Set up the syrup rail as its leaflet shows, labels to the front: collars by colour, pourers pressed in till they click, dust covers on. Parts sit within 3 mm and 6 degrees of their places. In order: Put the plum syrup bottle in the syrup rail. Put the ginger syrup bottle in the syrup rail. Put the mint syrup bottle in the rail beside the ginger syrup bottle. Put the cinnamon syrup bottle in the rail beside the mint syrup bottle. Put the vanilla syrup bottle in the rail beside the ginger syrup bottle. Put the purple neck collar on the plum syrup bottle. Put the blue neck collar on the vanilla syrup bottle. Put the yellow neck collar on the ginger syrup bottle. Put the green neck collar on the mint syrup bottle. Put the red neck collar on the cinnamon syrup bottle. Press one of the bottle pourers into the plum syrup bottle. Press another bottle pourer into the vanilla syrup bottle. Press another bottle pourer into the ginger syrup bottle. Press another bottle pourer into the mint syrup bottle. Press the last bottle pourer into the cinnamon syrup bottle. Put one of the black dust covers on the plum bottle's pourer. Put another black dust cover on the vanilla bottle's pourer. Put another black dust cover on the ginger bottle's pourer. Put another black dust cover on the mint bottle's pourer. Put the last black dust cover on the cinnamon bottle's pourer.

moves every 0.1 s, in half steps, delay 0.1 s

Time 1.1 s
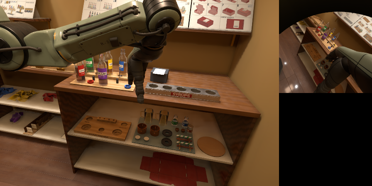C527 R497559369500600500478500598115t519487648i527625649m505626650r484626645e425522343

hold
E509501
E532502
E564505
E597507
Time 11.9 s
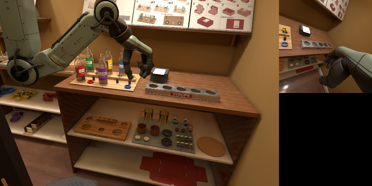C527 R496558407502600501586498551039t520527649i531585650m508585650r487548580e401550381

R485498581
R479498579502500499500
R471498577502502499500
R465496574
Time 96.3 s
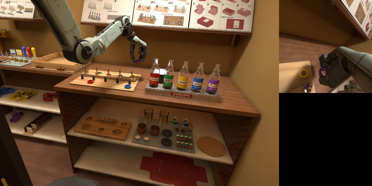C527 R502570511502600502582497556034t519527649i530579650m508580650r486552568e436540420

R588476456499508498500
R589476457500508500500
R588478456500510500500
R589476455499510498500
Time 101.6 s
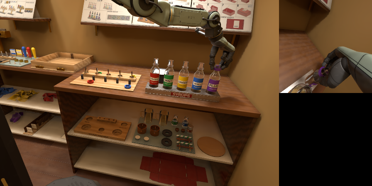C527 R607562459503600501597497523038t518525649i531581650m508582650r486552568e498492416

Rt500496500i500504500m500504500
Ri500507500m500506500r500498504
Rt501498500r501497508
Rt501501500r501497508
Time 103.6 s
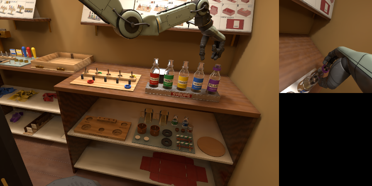C527 R588549462504600501596496526052t519521649i531592650m508592650r487548579e482515414

R405492516499496503500
R402494518499494503500
R399496517499494503500
R399496517499494503500
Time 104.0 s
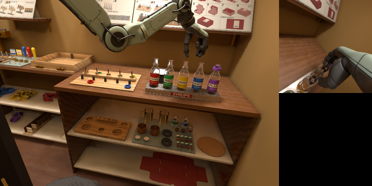C527 R567547466504600502595496530052t519521649i531592650m508592650r487548579e469527414

R400496519499494503500
R400496519499496503500
R399496517499496503500
R399496517499494503500
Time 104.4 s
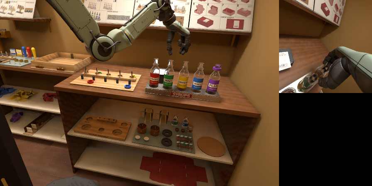C527 R544546469504600502594496533052t519521649i531592650m508592650r487548579e455536412

R399496517498494504500
R402496518498494504500
R400496519499494503500
R399498517
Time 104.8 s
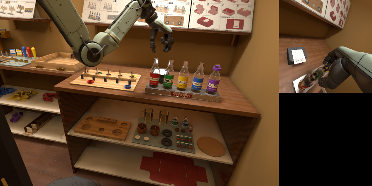C527 R522545473504600502593496537052t519521649i531592650m508592650r487548579e443541411

R399504517498496501500
R402516518498494501500
R404530519499494503500
R412544517499494503500
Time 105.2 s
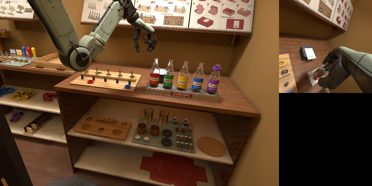C527 R500548477504600501591496540052t519521649i531592650m508592650r487548579e431546407

R425560514
R437576511501498502500
R452590509501498502500
R468596505
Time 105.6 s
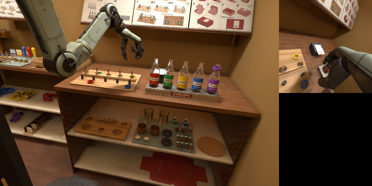C527 R485564480503600501591497542052t519521649i531592650m508592650r487548579e420549397

R483598503501498502500
R491596501
R497590499
R500574500
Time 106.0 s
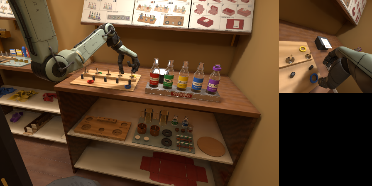C527 R483585480502600501590497543052t519521649i531592650m508592650r487548579e416550389

R500550500
R500526500
hold
hold
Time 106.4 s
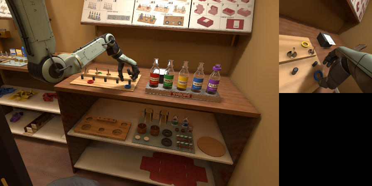C527 R483593480502600501590497543052t519521649i531592650m508592650r487548579e415550388

hold
R500500500
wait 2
R502514499
R502530499
R501538497
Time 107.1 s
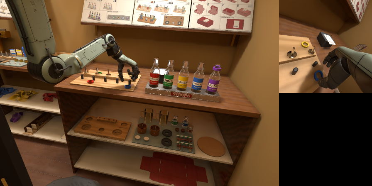C527 R483595480502600502590497543052t519521649i531592650m508592650r487548579e415550387

R502536499
R500534500
R500530500
R500516500
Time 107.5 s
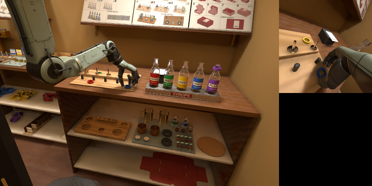C527 R483603480502600501590497543052t519521649i531592650m508592650r487548579e414550387

R500504500
hold
hold
Rt500505500i500496500m500495500
Rt500507500i500494500m500494500
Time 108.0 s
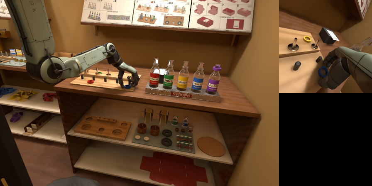C527 R483604480502600501590497543051t519521649i531591650m508591650r487548579e414550387

Rm500494500
Rt500506500i500494500m500494500
Rt500505500i500494500m500494500
Rt500506500i500494500m500494500
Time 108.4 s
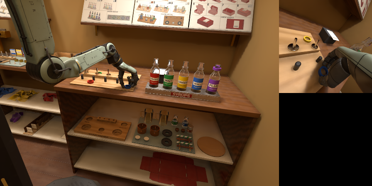C527 R483604480502600502590497543039t519526649i531584650m508583650r487548579e414550387

Rt500502499i500494500m500499499
Ri500497500
Rt501508498i499498499m500496498
Rt501514498i499497499m500493499r500500497
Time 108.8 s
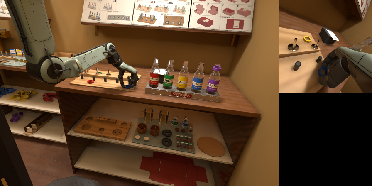C527 R483604480502600502590497543036t519526649i531580650m508581650r487548579e414550387

Rt502517497i499494498m499492498r500500496
Rt501516497
Rr500500497
Rr500500497
